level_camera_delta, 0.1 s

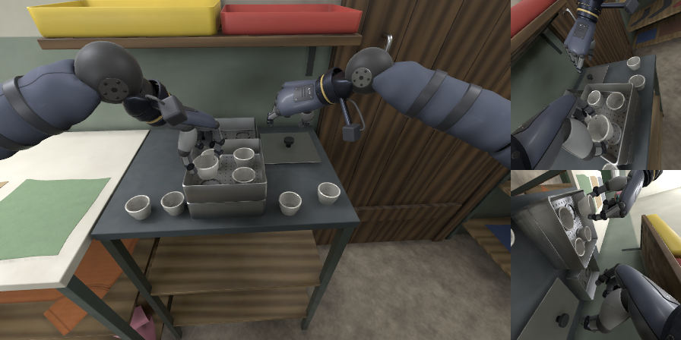R 78 272 511, -4 78 63, -100 -6 2, 41, tips 15 8 124, 15 85 126, 6 44 74, -10 40 66, -21 39 60. L -102 285 368, 0 100 0, -66 0 -75, 29, tips 15 -16 124, 15 -76 125, 6 -45 64, -10 -42 57, -22 -41 52. Base. Head 0 40. Camera 418, 0 64 77, 100 0 0

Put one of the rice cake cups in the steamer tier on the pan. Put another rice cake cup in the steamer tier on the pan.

R500501502502499499501t500500500i501500500m500500500r500500500l500500500 L501510500500500500485t501493499i501508499m500500500r500500500l501501500 B500500500 E501500
